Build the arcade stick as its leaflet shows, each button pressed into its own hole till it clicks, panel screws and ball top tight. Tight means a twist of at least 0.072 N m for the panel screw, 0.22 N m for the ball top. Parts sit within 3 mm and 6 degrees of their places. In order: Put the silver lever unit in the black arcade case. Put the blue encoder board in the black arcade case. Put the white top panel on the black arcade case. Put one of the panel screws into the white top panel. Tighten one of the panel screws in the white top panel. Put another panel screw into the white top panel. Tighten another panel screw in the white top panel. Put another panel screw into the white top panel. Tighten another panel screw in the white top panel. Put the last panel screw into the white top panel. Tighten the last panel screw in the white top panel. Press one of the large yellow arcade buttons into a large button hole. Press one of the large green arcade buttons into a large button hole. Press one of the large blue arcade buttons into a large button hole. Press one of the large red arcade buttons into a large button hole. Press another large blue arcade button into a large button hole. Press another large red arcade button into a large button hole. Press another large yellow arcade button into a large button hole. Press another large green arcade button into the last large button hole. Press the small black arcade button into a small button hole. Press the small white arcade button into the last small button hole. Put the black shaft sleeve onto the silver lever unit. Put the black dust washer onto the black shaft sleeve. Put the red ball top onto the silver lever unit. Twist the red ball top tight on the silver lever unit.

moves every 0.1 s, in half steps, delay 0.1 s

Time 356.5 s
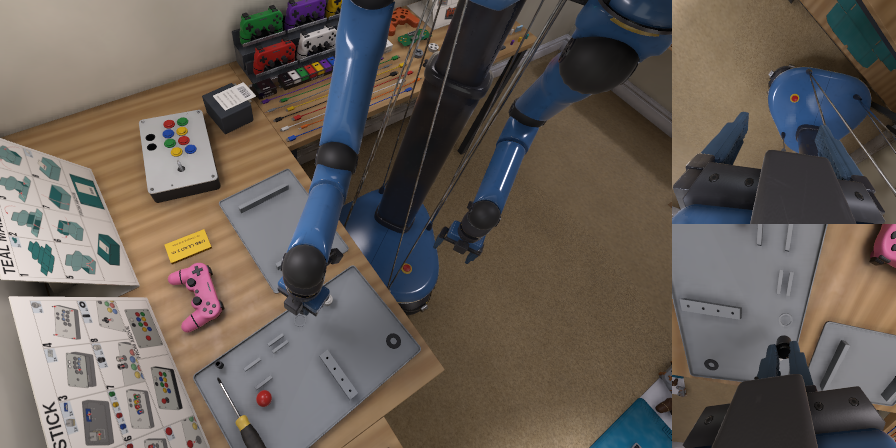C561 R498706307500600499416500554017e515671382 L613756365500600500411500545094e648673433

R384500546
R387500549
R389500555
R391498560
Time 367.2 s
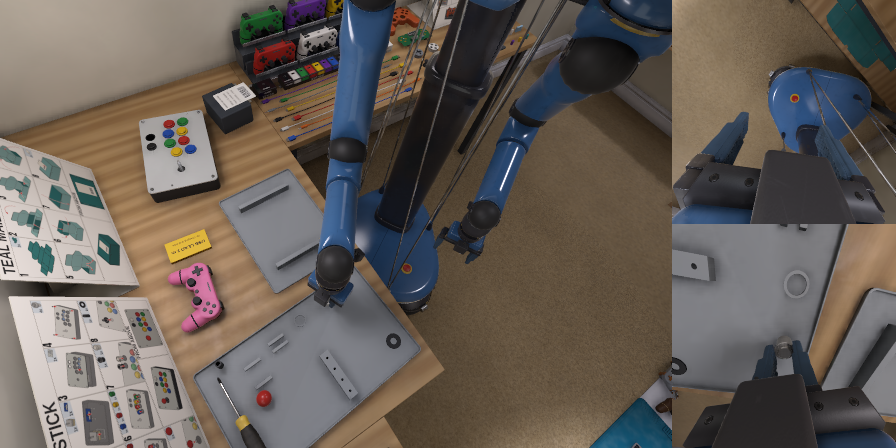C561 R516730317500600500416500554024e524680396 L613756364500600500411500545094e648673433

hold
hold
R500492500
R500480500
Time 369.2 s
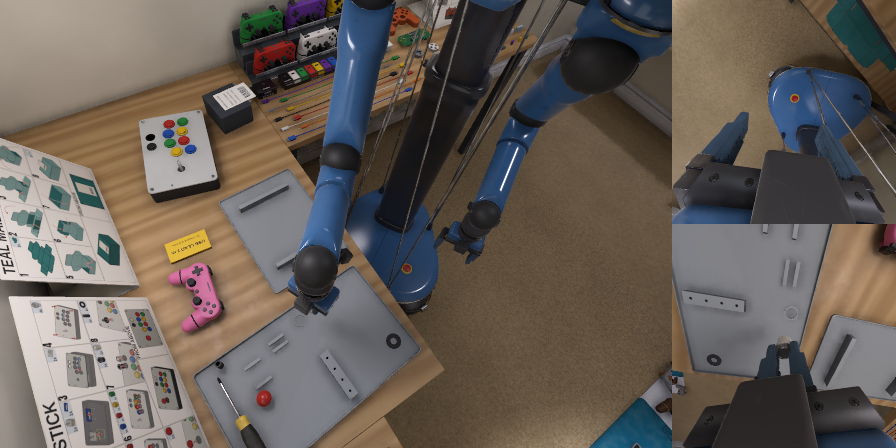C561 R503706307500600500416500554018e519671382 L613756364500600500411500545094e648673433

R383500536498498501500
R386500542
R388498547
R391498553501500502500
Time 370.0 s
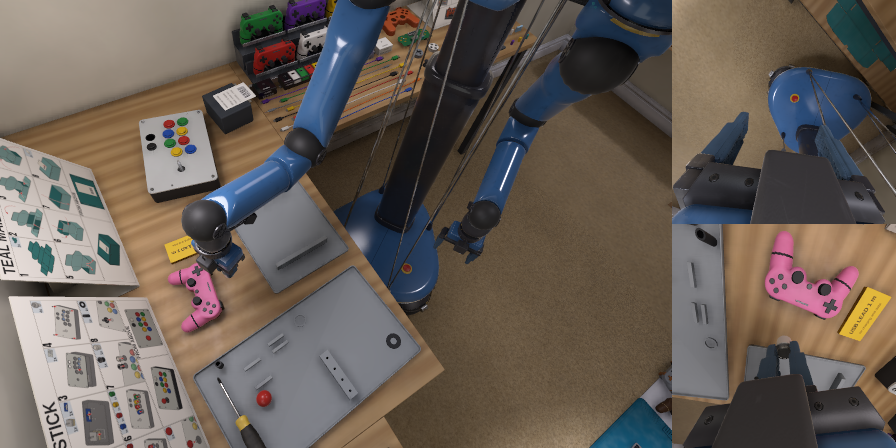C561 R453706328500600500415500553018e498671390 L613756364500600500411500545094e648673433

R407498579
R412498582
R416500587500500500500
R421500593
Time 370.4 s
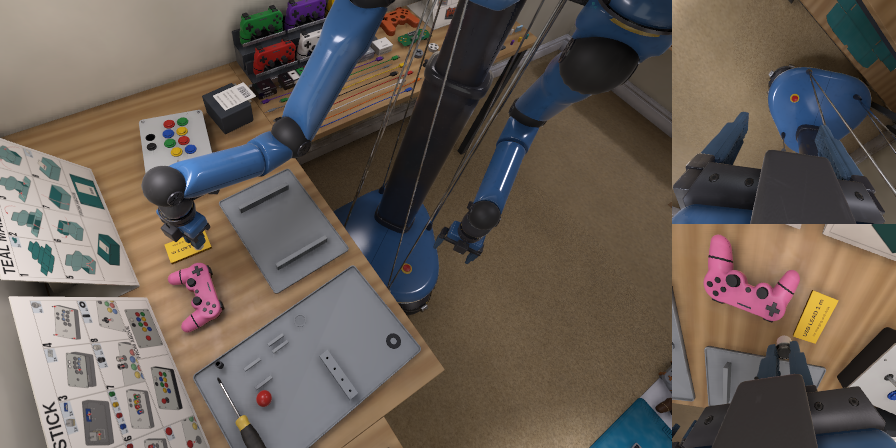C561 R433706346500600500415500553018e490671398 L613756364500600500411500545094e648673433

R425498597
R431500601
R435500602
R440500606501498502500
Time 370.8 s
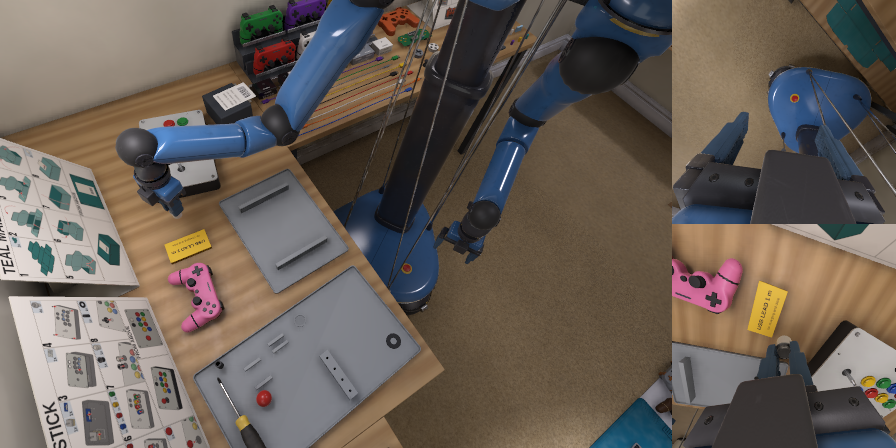C561 R417706368500600499415500553018e483671407 L613756364500600500411500545094e648673433

R445498609
R454498612
R458500614
R462500616
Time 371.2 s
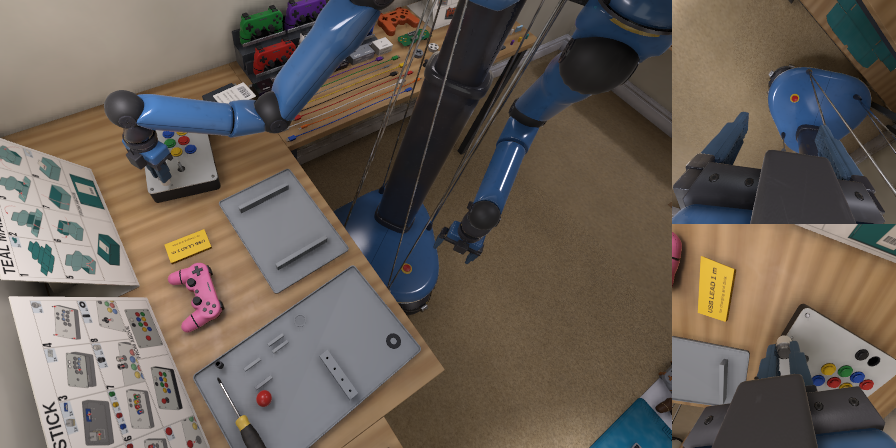C561 R405706392500600500414500552018e478671417 L613756364500600500411500545094e648673433

R463498615
R459498613500498500500
R452500611
R437502603
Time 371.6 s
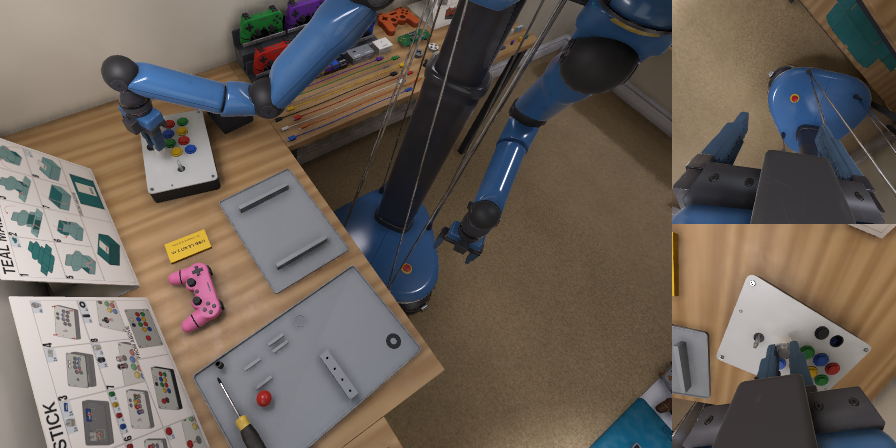C561 R396706418500600499414500551018e473670427 L613756364500600500411500545094e648673433

R429506589
R442522565
R463540539
R480544517
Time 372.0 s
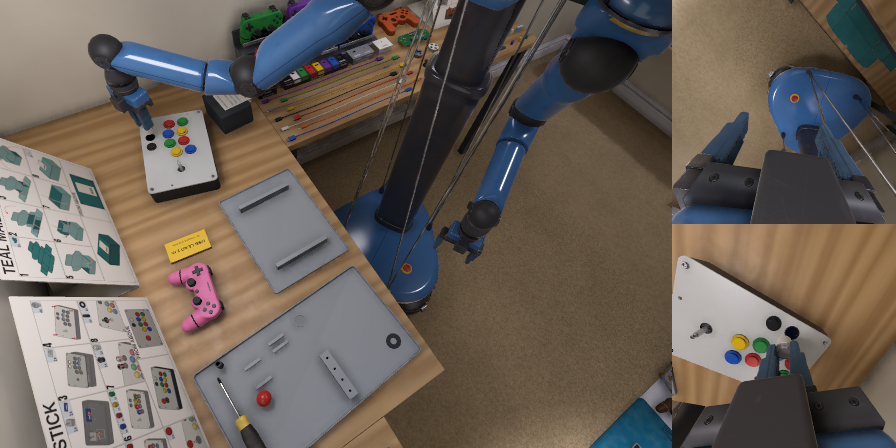C561 R383710435500600499414501551018e463661435 L613756365500600500411500545094e648673433

R493536504
R500522497
R502508499
hold
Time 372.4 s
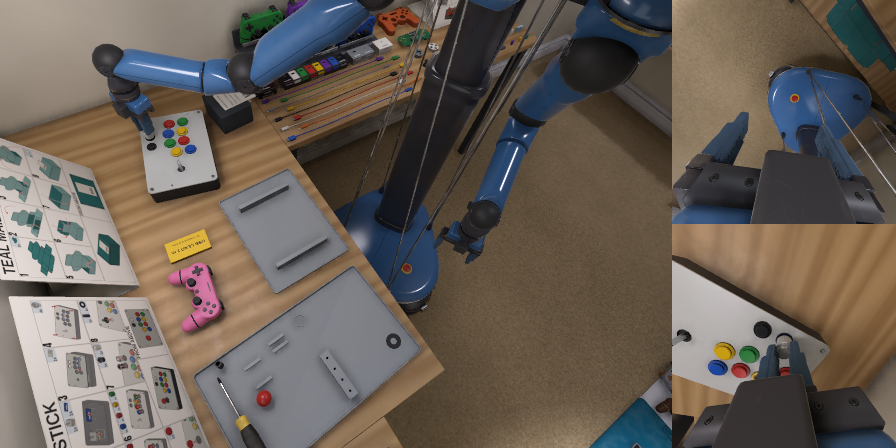C561 R381717437500600500414500551018e461660436 L613756364500600500411500545094e648673433

hold
R499500498
hold
R500504497
R502510499
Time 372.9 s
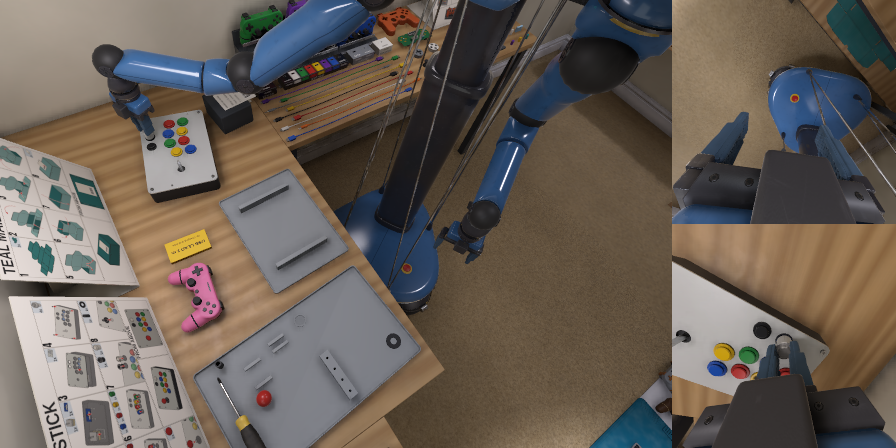C561 R381717437500600500414500551018e461660436 L613756364500600500411500545094e648673433

R500520500
R500528500
R500528500
R500524500
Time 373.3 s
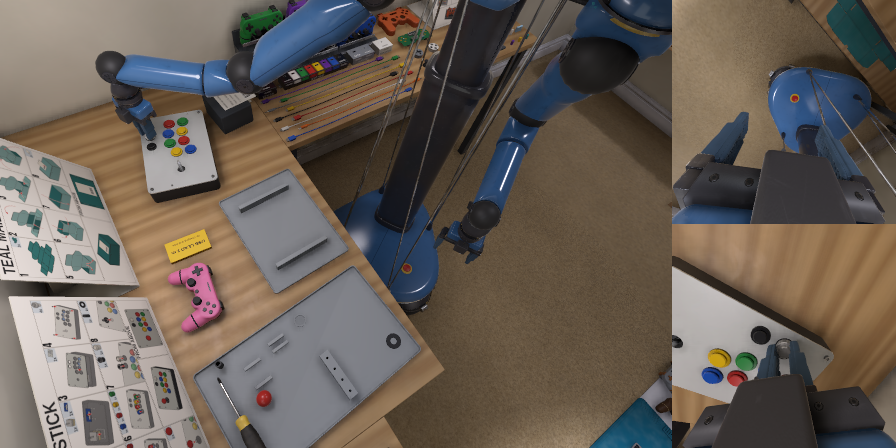C561 R381722436500600500414500551018e461659436 L613756364500600500411500545094e648673433

R500520500
R500518500
hold
hold
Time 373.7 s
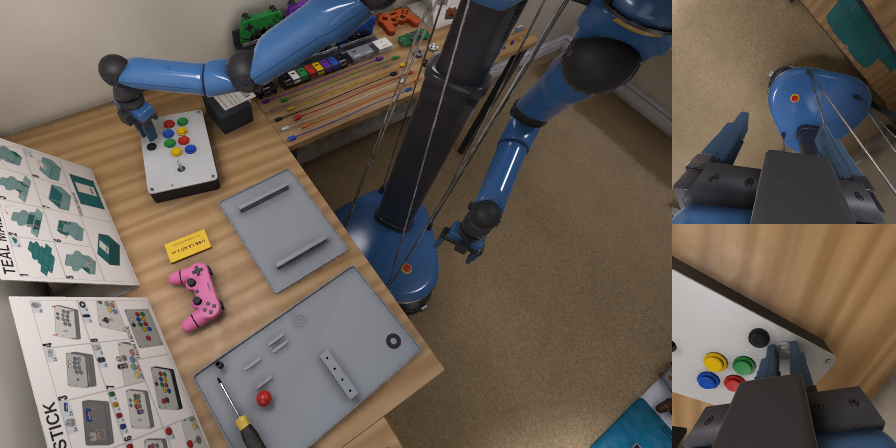C561 R381724437499600500414499551018e461659436 L614756365500600500411500545094e648673433

R502506499
R502494499
R502492499
hold
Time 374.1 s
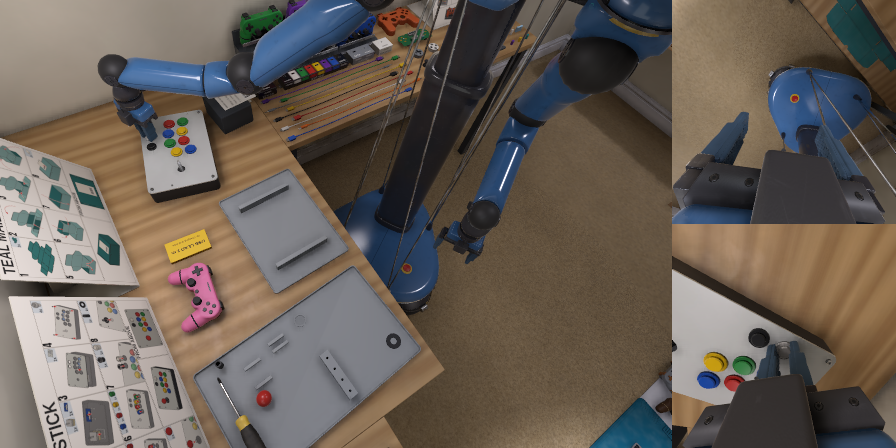C561 R381724437500600500414500551018e461660436 L613756364500600500411500545094e648673433

R499490498
hold
R499490498500498500510
R500490500500498500506
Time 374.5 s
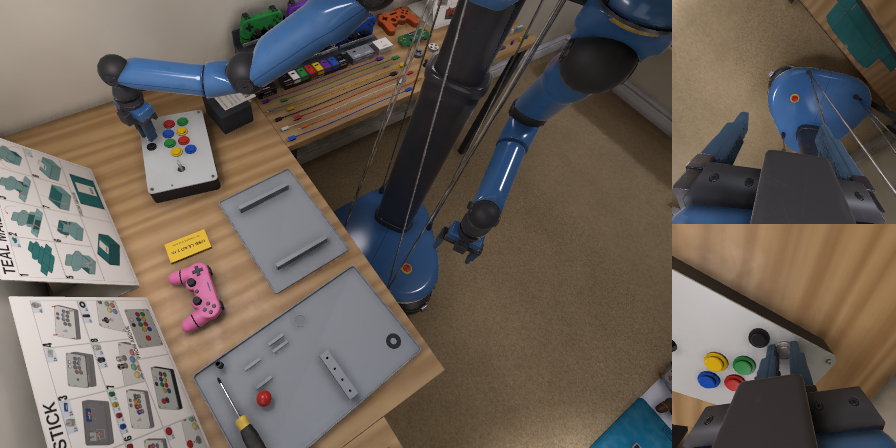C561 R381724437500600500414500551018e461660436 L613756364500600500411500545094e648673433

hold
hold
R502500499
R500488500
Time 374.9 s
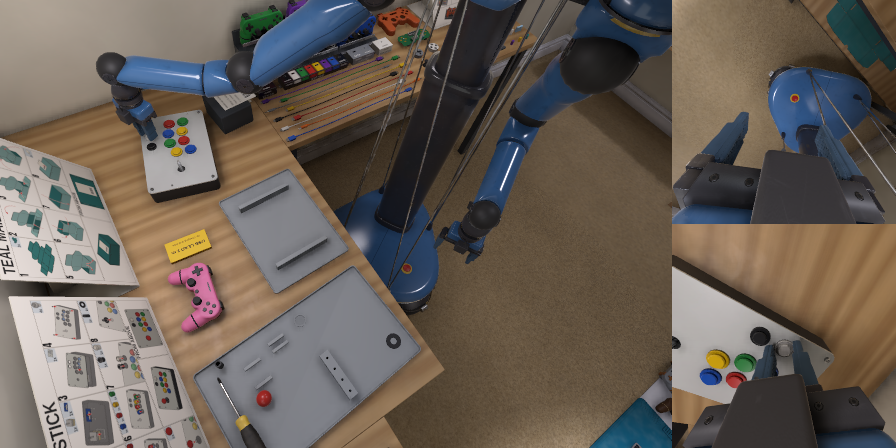C561 R381722436500600500414500550024e461659436 L613756364500600500411500545094e648673433

R502470496500500500504
R512458474
R524458445500502500500
R537474417
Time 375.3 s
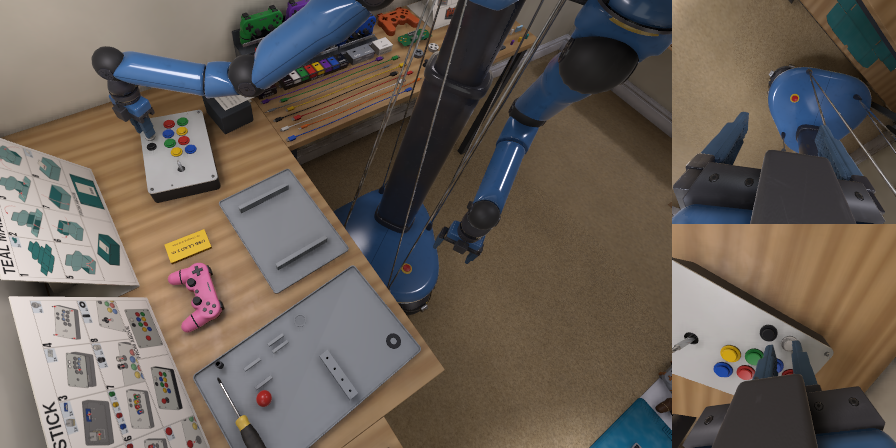C561 R383715432500600500414500550024e462661435 L613756365500600500411500545094e648673433

R541492397
R545500389
R546502390
R546502390500502500500
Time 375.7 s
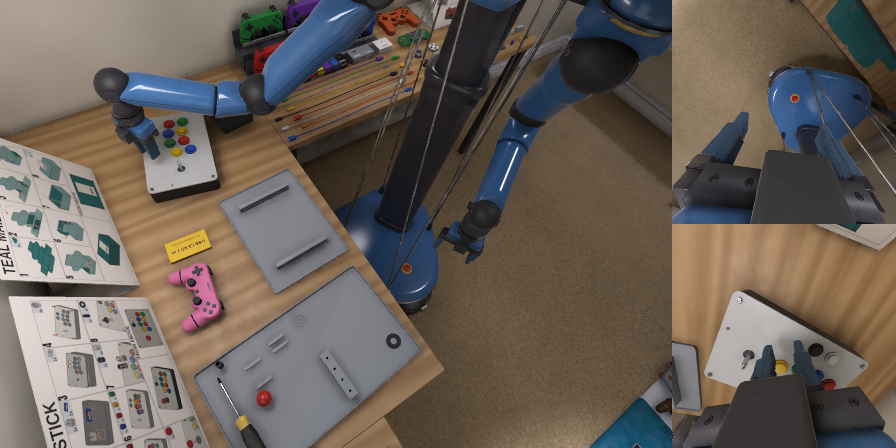C561 R392713410499600500414499551028e469666426 L613756364500600500411500545094e648673433

R546500390
R546498390
R545498392499502498500
R546500390
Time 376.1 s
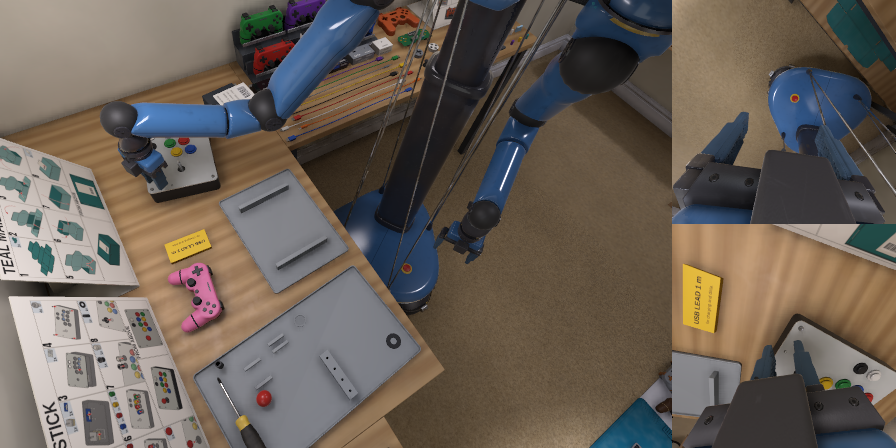C561 R402713386499600500415499552028e475669416 L613756364500600500411500545094e648673433

R545500389
R545500389
R545500392
R545500392500502500500
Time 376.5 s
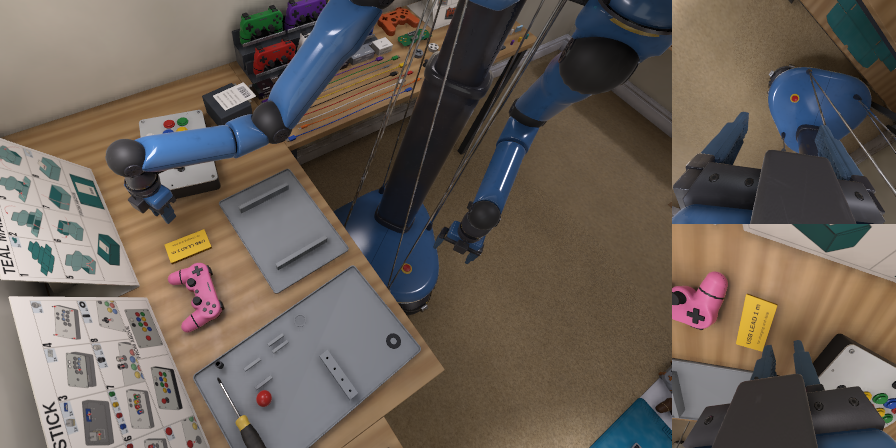C561 R412713361500600500415500553028e478668405 L613756364500600500411500545094e648673433

R545498392
R544498394
R541498403
R532498426
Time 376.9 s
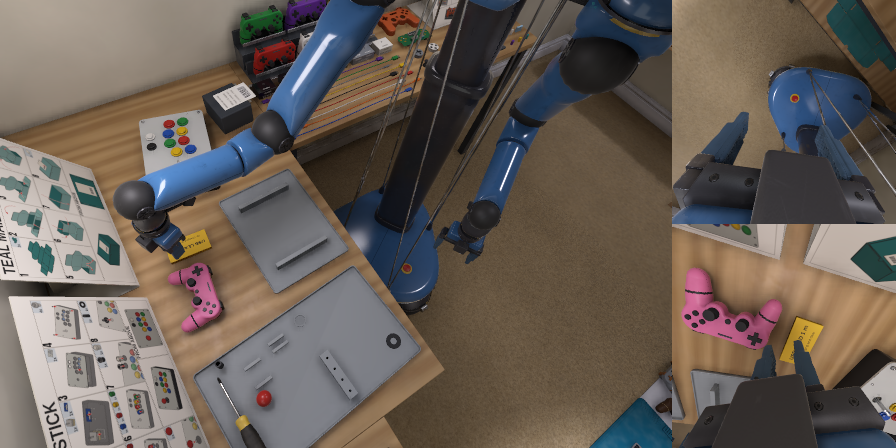C561 R422713337500600501415499553028e480662393 L613756364500600500411500545094e648673433

R519498455
R509500479
hold
hold
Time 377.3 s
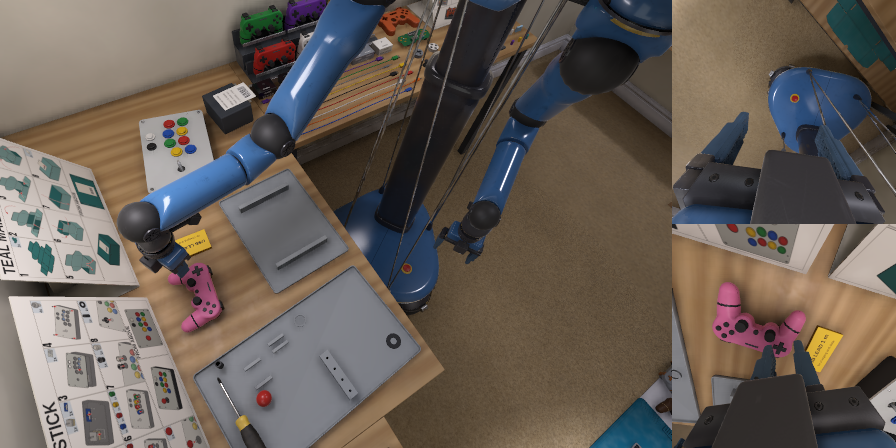C561 R426713329500600501415499553028e481658386 L613756364500600500411500545094e648673433

hold
hold
B504506500
B511516500
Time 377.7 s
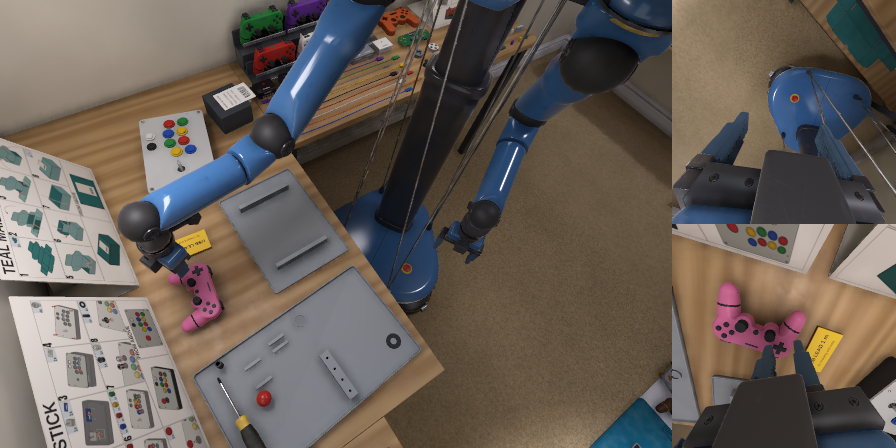C561 R426713329500600500415500553028e481658386 L613756364500600500411500545094e648673433

R502500496500502500500 B519526499
B525535499
B530543499
B534548499
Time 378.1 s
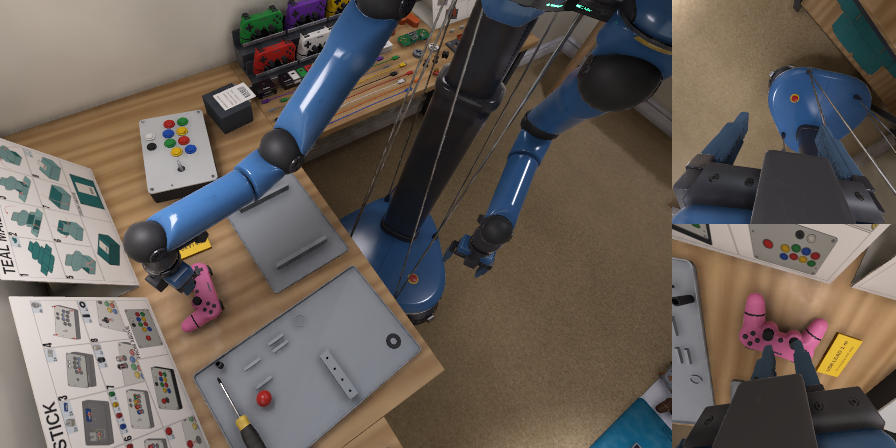C561 R433713315500600500416500554028e487658375 L620756351500600500411500546094e654673421

B535549499
B534548499
B532545499
B528540499
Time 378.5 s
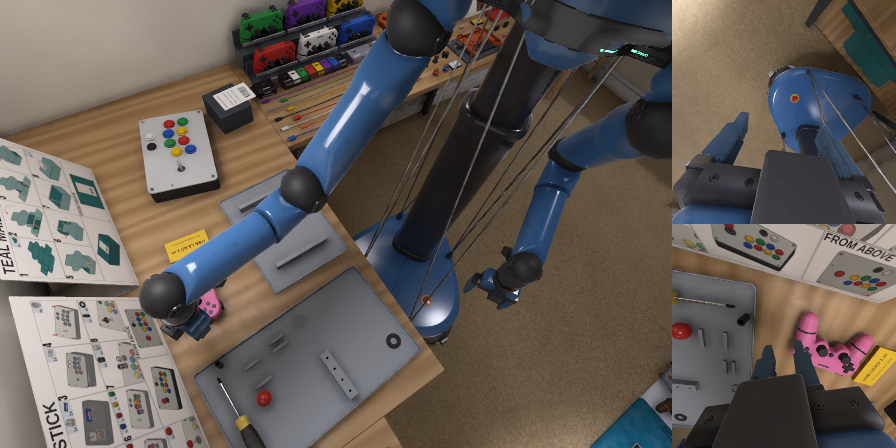C561 R445713292500600500416500555028e499658352 L632756327500600500411500546094e666673398

B523532500
B516522500
B508511500
hold
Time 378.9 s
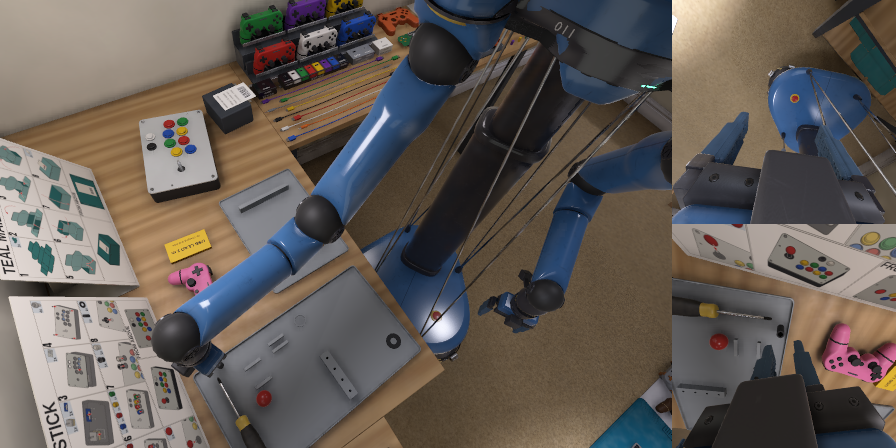C561 R452713277500600501416499555028e507658336 L640756312500600501411499546094e674673382

hold
hold
hold
hold
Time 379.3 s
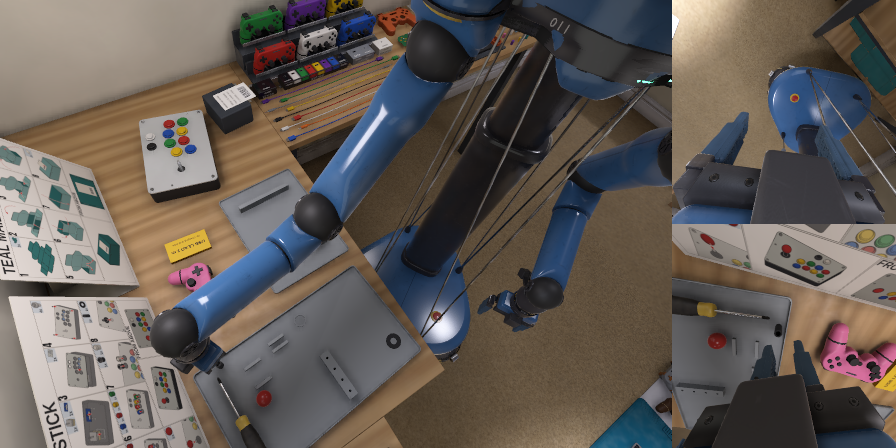C561 R451713279500600500416500555028e507658336 L639755314500600500411500546094e674673381

hold
hold
hold
hold
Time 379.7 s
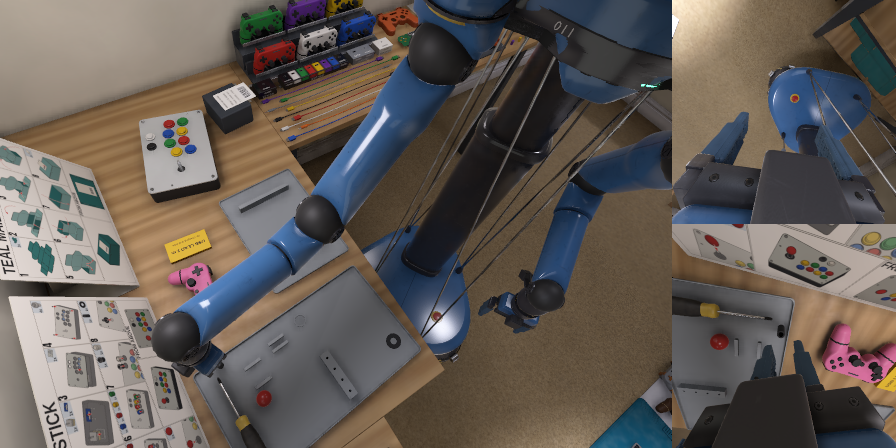C561 R452713278500600500416500555028e507658336 L639756313500600500411500546094e674673381

R500502500
R503510497
R503522497
R506540498
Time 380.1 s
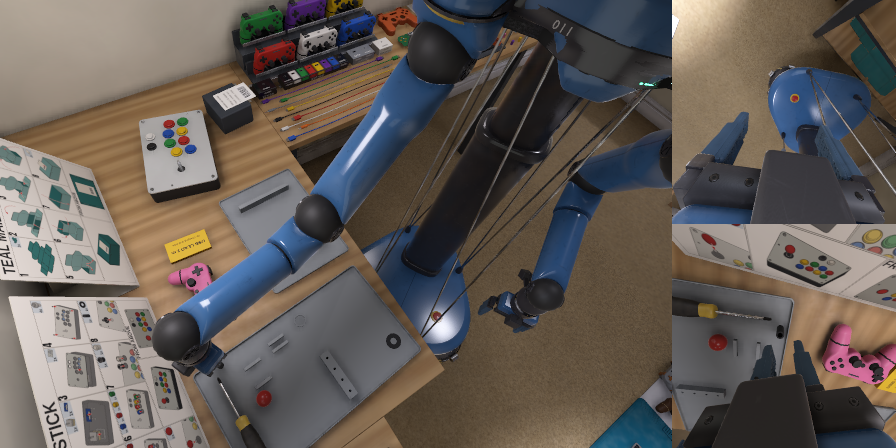C561 R452715278500600500416500555028e507658336 L639756313500600500411500546094e674673381

R507550499
R507544499
R504528499
R502512499
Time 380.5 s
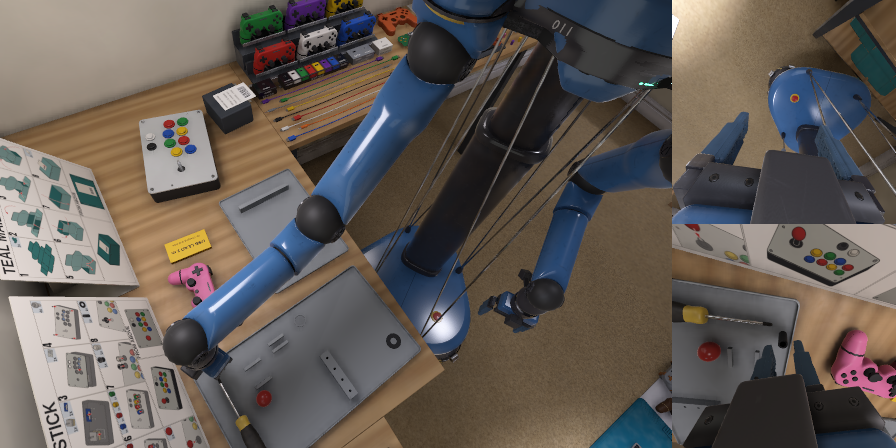C561 R453724278500600500416500555028e508659336 L639756313500600500411500546094e674673381

hold
hold
hold
R500514500500498500500
R502528499
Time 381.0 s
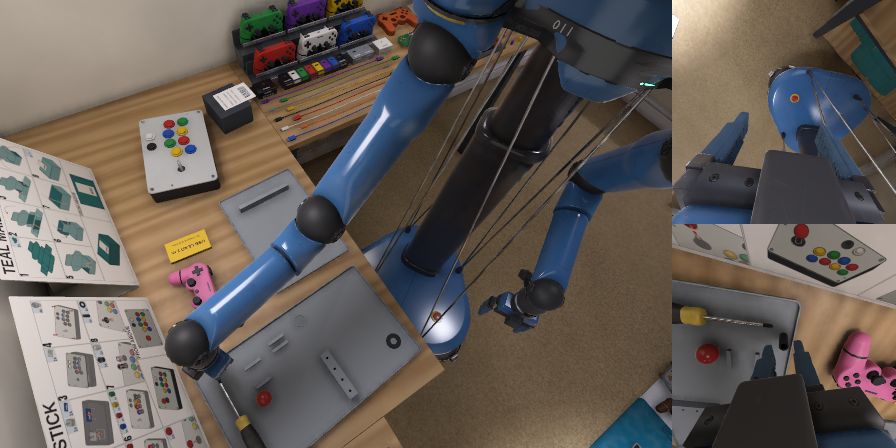C561 R453725278500600500416500555028e508659336 L639756313500600500411500546094e674673381

R502530499
R500526500498500501500
R500516500
hold
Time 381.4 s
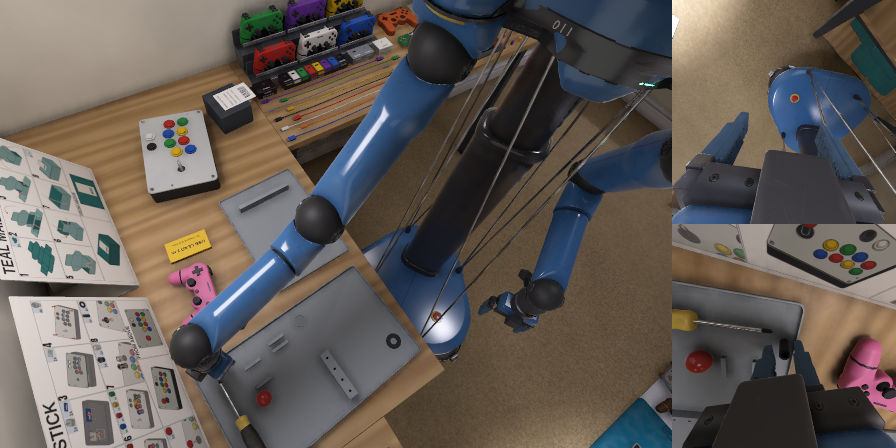C561 R453731278500600500416500554028e508658335 L639756313500600500411500546094e674673381

hold
R500500500500500500480
hold
hold
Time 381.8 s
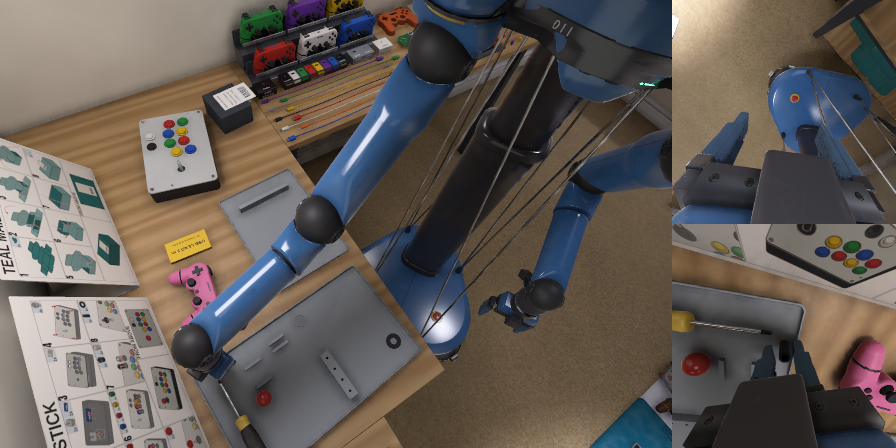C561 R453732278500600500416500554028e507657335 L639756313500600500411500546094e674673381

hold
hold
hold
R500496500
R500488500
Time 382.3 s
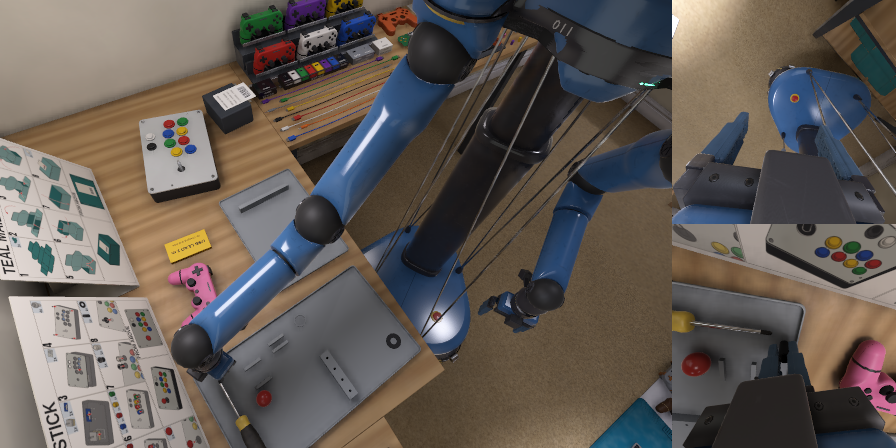C561 R453732278500600500416500554014e507657335 L639756313500600500411500546094e674673381

R500476500
R501458502
R501438502
R500422500
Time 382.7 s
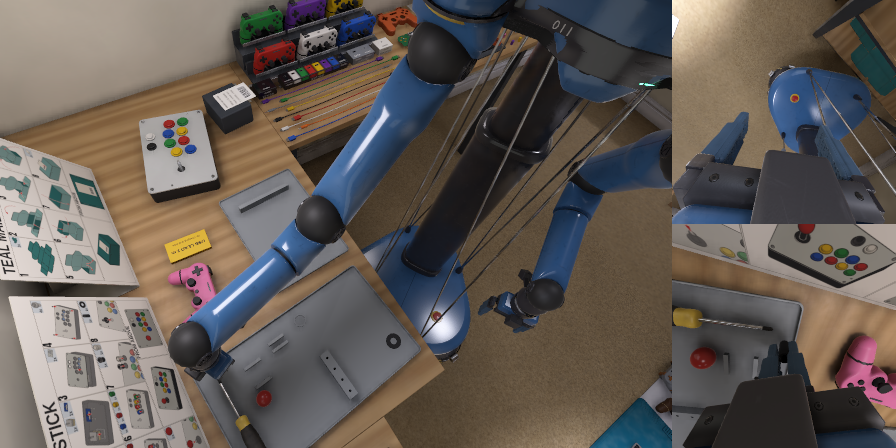C561 R453727278499600500416500554014e508659336 L639756313500600500411500546094e674673381

R500418500
R500436500
R500460500
R500482500
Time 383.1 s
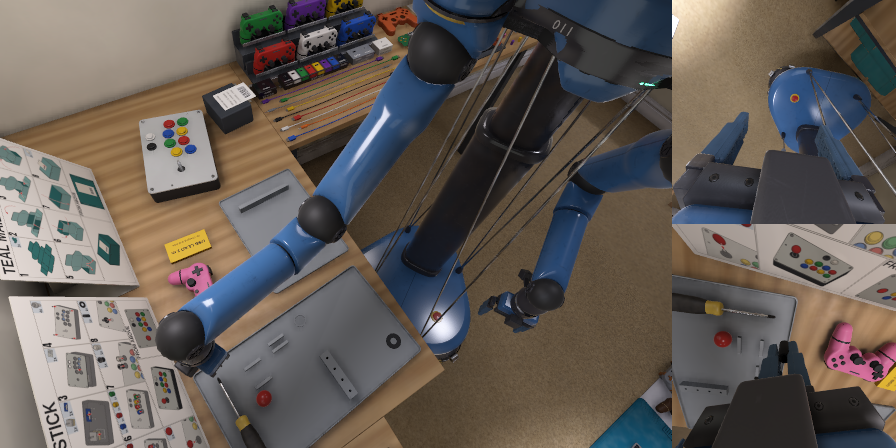C561 R453711278499600499416500554014e509659336 L639756313500600500411500546094e674673381

hold
hold
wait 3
R502498499
hold
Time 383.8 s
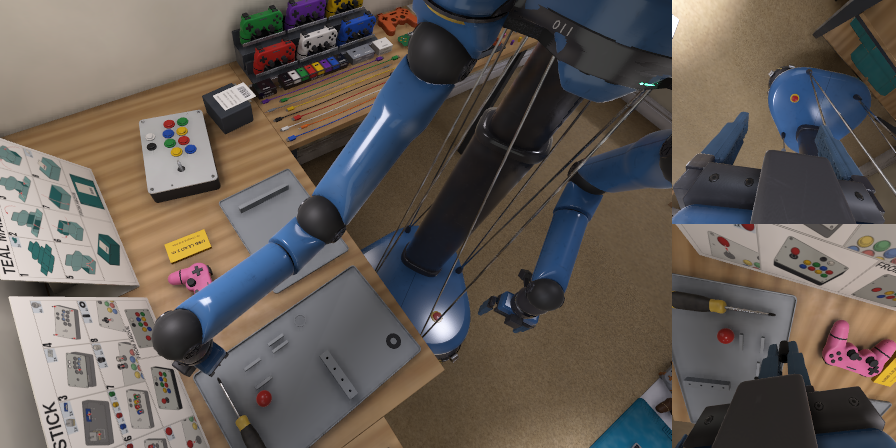C561 R453709278500600500416500554014e508659336 L639756313500600500411500546094e674673381

hold
R500500500
hold
R496500508
R492500525
R483500551
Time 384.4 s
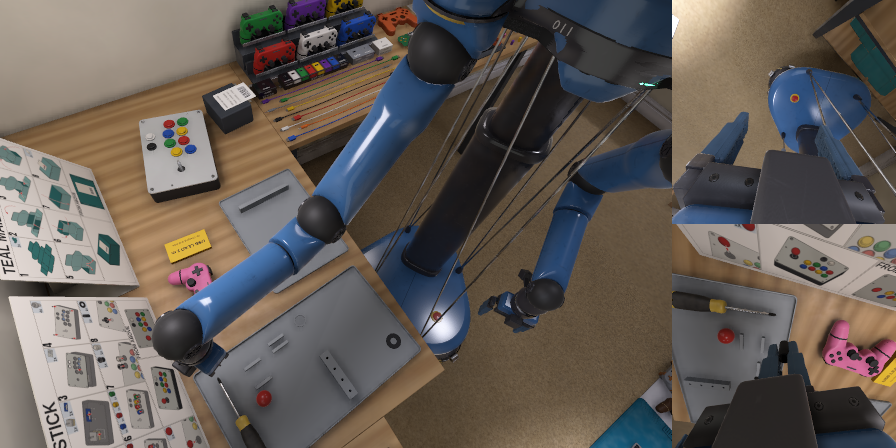C561 R453709278500600500416500554014e508659336 L639756313500600500411500546094e674673381

R473500583
R464500603
R462500613
R462500613
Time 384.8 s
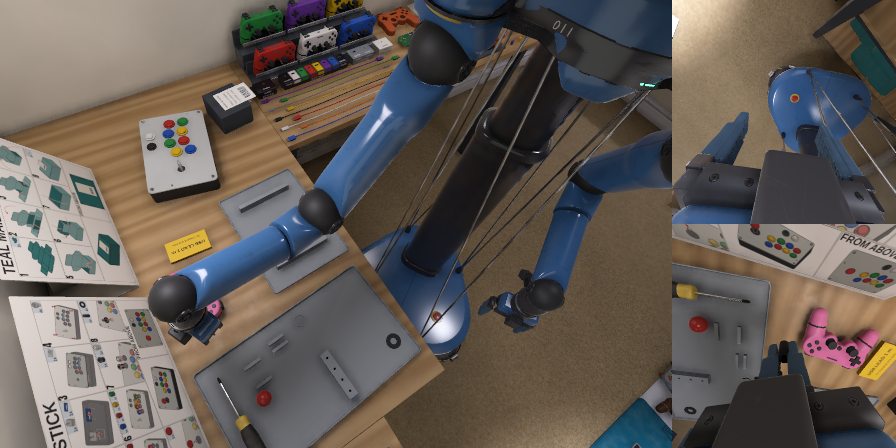C561 R448709294499600499416500554014e508665346 L639756313500600500411500546094e674673381

R462500613502502499500
R462500613
R462500613
R462500613
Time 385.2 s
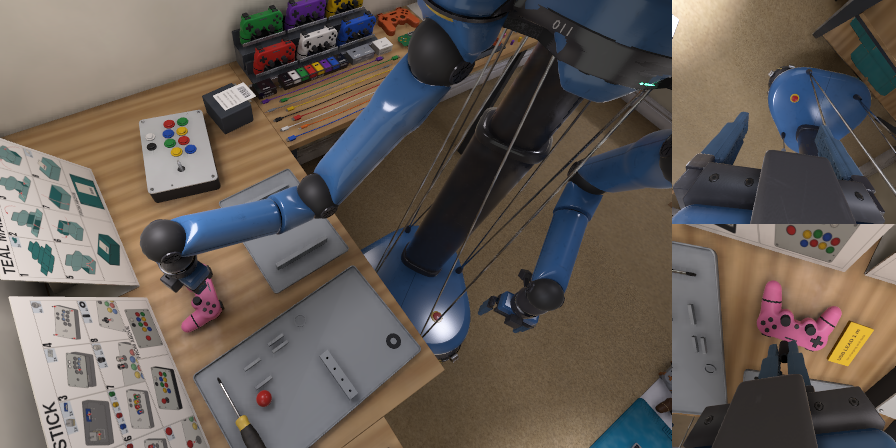C561 R439709320500600499416501555014e506670358 L639756313500600500411500546094e674673381

R461498614501502502500
R462500613
R462500613
R462500613
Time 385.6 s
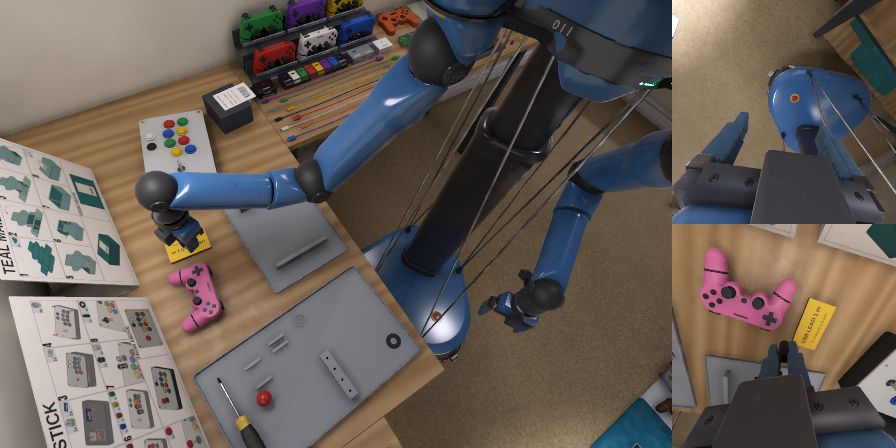C561 R431709345500600499417500555014e504672369 L639756313500600500411500546094e674673381

R462500613
R462500613
R462498613500502500500
R462498613
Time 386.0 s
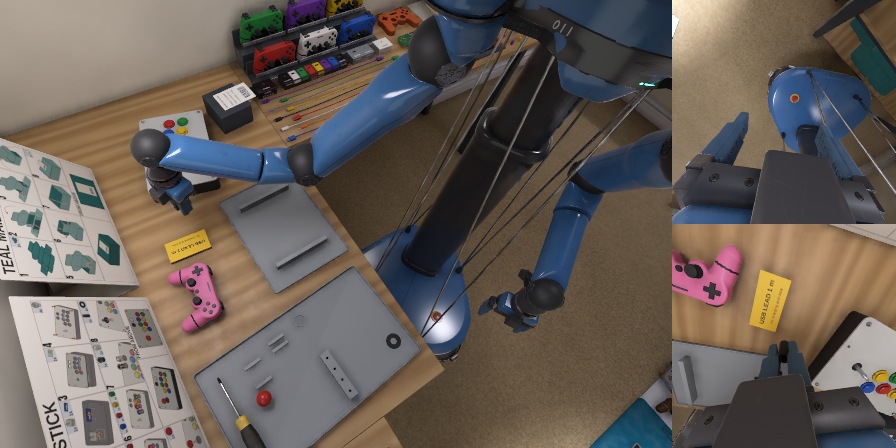C561 R422709370500600499417500555014e499670379 L639756313500600500411500546094e674673381

R462498613
R462498610
R463498608
R470502588501502502500
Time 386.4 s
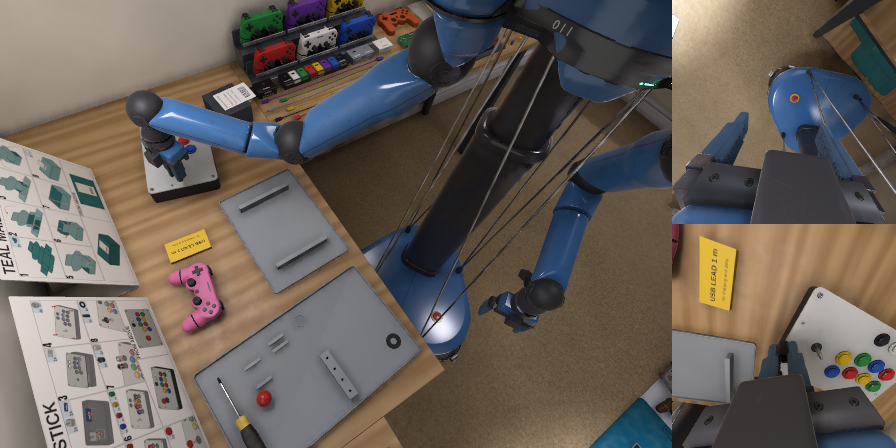C561 R414709395500600499417501556014e492664390 L639756313500600500411500546094e674673381

R482506557
R492506528
R496502508
hold
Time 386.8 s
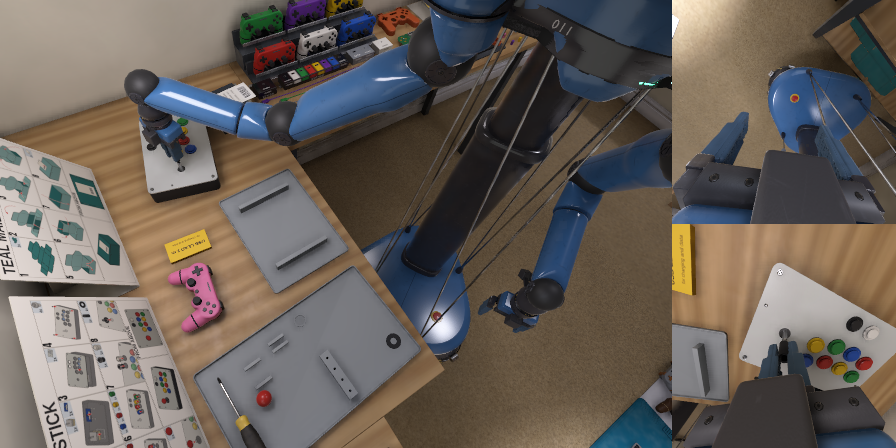C561 R409710409500600499418500557014e488658396 L639756313500600500411500546094e674673381

hold
R500500500
hold
R502500499
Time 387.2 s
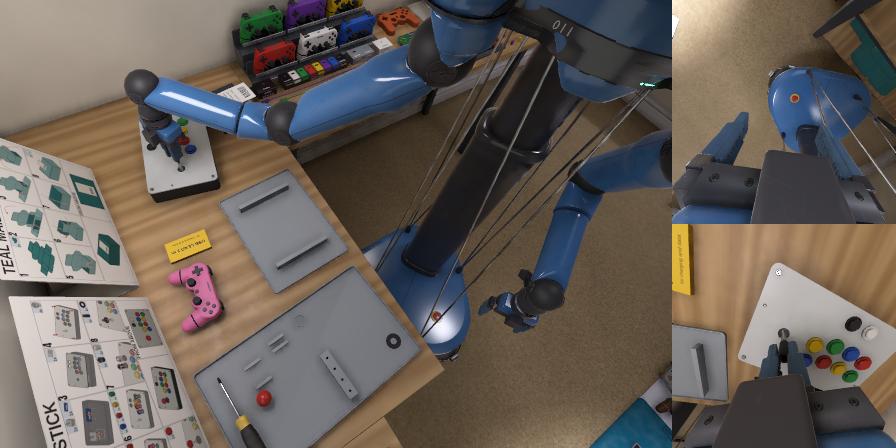C561 R409710409500600500418500557014e488658396 L639756313500600500411500546094e674673381

R502504499502500499500
R502508499
R500510500
R500514500
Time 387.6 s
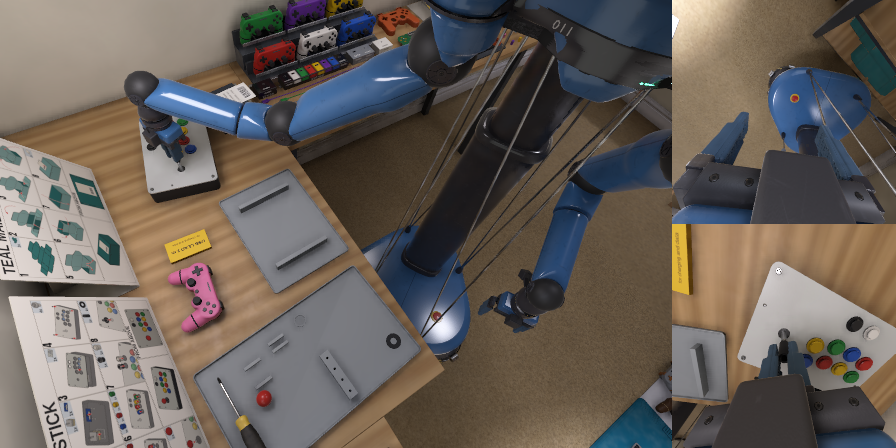C561 R409711409500600500418500557014e488658396 L639756313500600500411500546094e674673381

R500514500
R500514500
R500520500
R500528500
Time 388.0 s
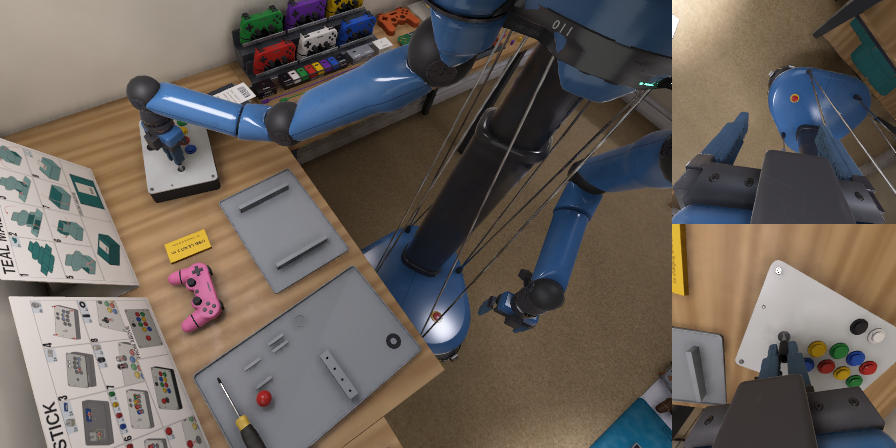C561 R409714409500600500418500557014e488658396 L639756313500600500411500546094e674673381

R502534499
R500532500
R500522500
hold
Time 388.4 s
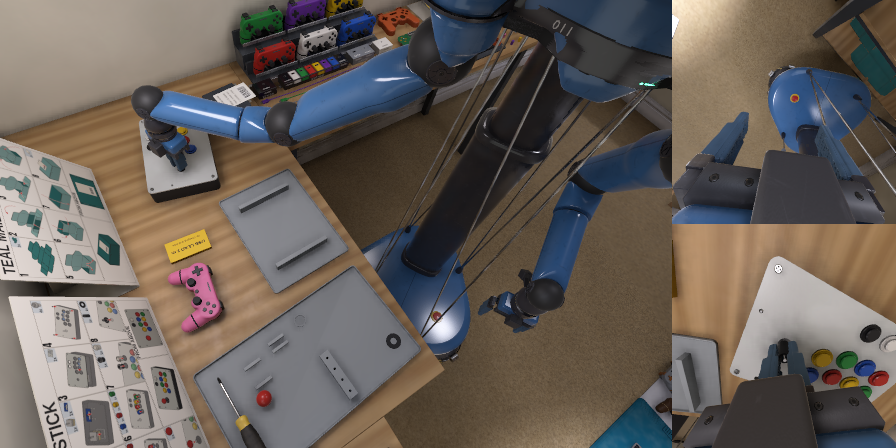C561 R409721409500600500418500557014e488658396 L639756313500600500411500546094e674673381

hold
R500500500500500500510
R500500500500500500507
hold
hold
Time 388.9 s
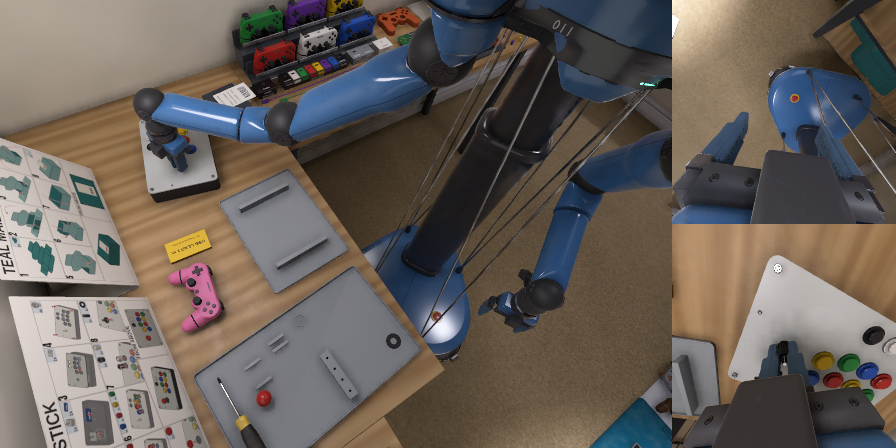C561 R409722409500600500418500557014e488659396 L639756313500600500411500546094e674673381

hold
hold
R500496500
R500484500
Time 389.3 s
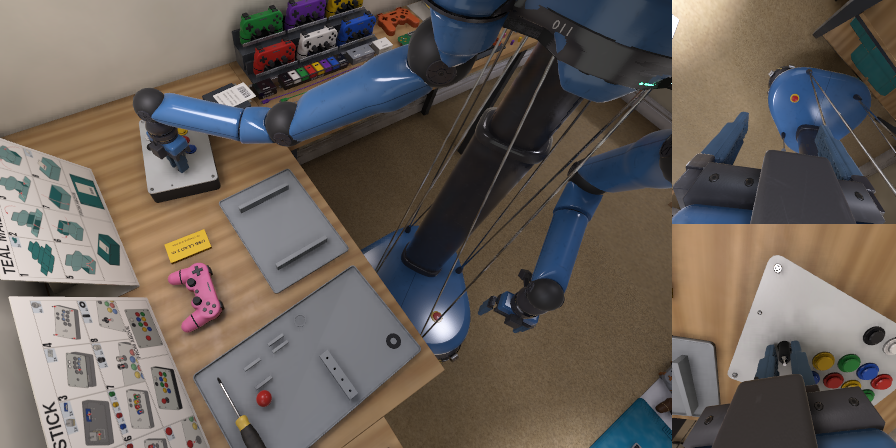C561 R409722409500600500418500557021e488659396 L639756313500600500411500546094e674673381

R500468500
R501460502
R500462500
R500478500
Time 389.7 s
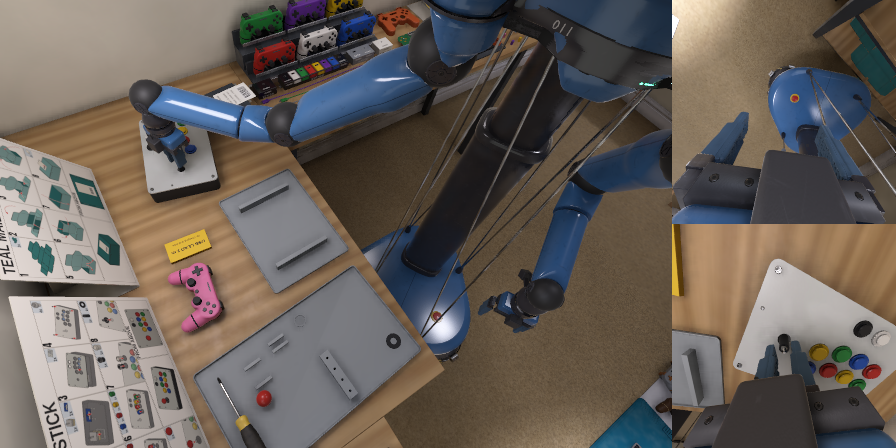C561 R409715409500600500418500557021e488659396 L639756313500600500411500546094e674673381

R500492500
hold
hold
R514500486500500500530
R532500470
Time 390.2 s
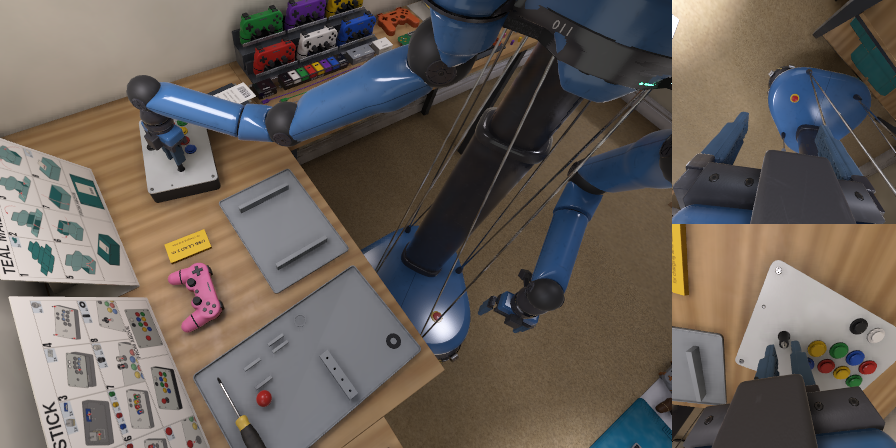C561 R409713409500600500418500557021e488659396 L639756313500600500411500546094e674673381

R554500446
R574498427
R584500413
R583500406497498500500
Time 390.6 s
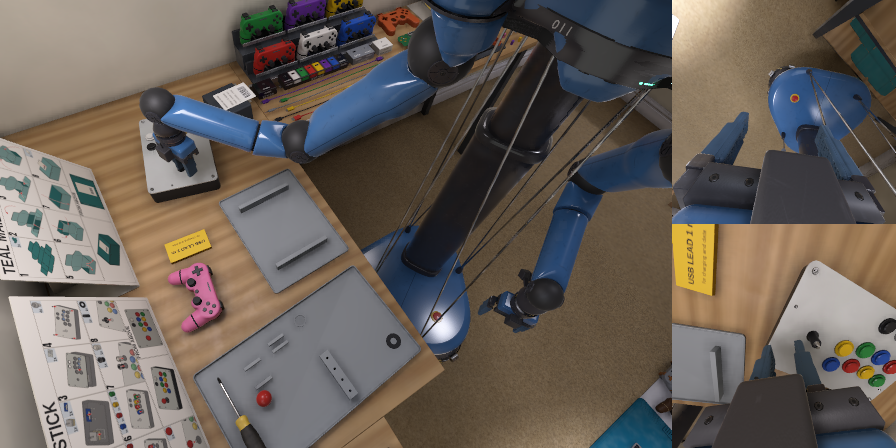C561 R420713398500600500418499557036e499669390 L639756313500600500411500546094e674673381

R567502396
R546502388
R529500379
R520500375
